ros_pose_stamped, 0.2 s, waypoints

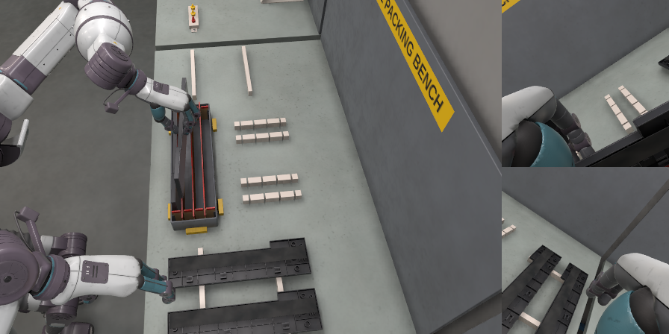R 559 -332 301, 0 0 -100, 100 0 0, 119, tips 21 -14 152, 30 130 154, 6 130 155. L 644 147 201, 9 -1 -100, -100 0 -9, 8, tips 22 -47 151, 30 -74 154, 6 -76 154. Base. Camera 759 -589 1048, 6 57 -82, 99 -11 0
right_pose: {position: {x: 0.5589, y: -0.3318, z: 0.3008}, orientation: {x: 0.707, y: 0.707, z: 0.000, w: 0.000}}
right_gripper: {position: 0.1190}
right_thumb: {thumb_x: 0.0213, thumb_y: -0.0136, thumb_z: 0.1519}
right_index: {index_x: 0.0299, index_y: 0.1296, index_z: 0.1536}
right_middle: {middle_x: 0.0057, middle_y: 0.1303, middle_z: 0.1545}
left_pose: {position: {x: 0.6436, y: 0.1468, z: 0.2014}, orientation: {x: -0.708, y: 0.705, z: -0.032, w: 0.028}}
left_gripper: {position: 0.0077}
left_thumb: {thumb_x: 0.0223, thumb_y: -0.0469, thumb_z: 0.1511}
left_index: {index_x: 0.0305, index_y: -0.0738, index_z: 0.1539}
left_middle: {middle_x: 0.0062, middle_y: -0.0762, middle_z: 0.1536}
base: {forward: 0.0000, left: 0.0000, turn_left: 0.000}

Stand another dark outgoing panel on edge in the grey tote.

right_pose: {position: {x: 0.5591, y: -0.3315, z: 0.3008}, orientation: {x: 0.707, y: 0.707, z: 0.000, w: 0.000}}
right_thumb: {thumb_x: 0.0212, thumb_y: -0.0135, thumb_z: 0.1519}
left_pose: {position: {x: 0.6428, y: 0.1477, z: 0.1870}, orientation: {x: -0.722, y: 0.690, z: -0.042, w: 0.026}}
left_gripper: {position: 0.0000}
left_thumb: {thumb_x: 0.0249, thumb_y: -0.0638, thumb_z: 0.1450}
left_index: {index_x: 0.0298, index_y: -0.0611, index_z: 0.1495}
left_middle: {middle_x: 0.0065, middle_y: -0.0715, middle_z: 0.1520}
base: {forward: 0.0000, left: -0.0001, turn_left: 0.000}
